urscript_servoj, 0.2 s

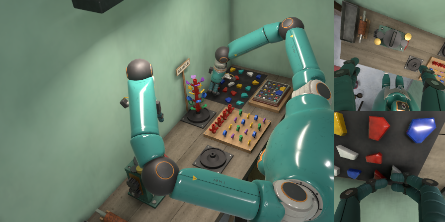R joints -27 116 27 95 -84 51 113, 476 -557 17, 25 -16 -96, 12 98 -14, 6, tips 0 -12 129, 12 11 130, -12 11 131. L joints 131 49 -62 79 -72 114 -23, 501 79 308, 0 0 -100, 0 -100 0, 126, tips 0 75 145, 12 -74 147, -12 -74 147. Torso joints 398. Base. Camera 78 821 1080, 34 -70 -63, -93 -34 -13
servoj([-0.4629, 2.0184, 0.4656, 1.6506, -1.4633, 0.8815, 1.9695]) # right
rq_move(243) # right
set_thumb([0.000, -0.012, 0.129]) # right
set_index([0.012, 0.011, 0.130]) # right
set_middle([-0.012, 0.011, 0.131]) # right
servoj([2.2868, 0.8495, -1.0845, 1.3853, -1.2482, 1.9915, -0.4047]) # left
rq_move(0) # left
set_thumb([0.000, 0.075, 0.145]) # left
set_index([0.012, -0.074, 0.147]) # left
set_middle([-0.012, -0.074, 0.147]) # left
set_torso([0.398])
set_base([0.000, 0.000, 0.0000])

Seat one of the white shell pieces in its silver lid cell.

servoj([-0.4026, 1.9168, 0.4789, 1.7329, -1.5680, 0.9644, 2.0135]) # right
set_thumb([0.000, -0.012, 0.130]) # right
set_index([0.012, 0.011, 0.131]) # right
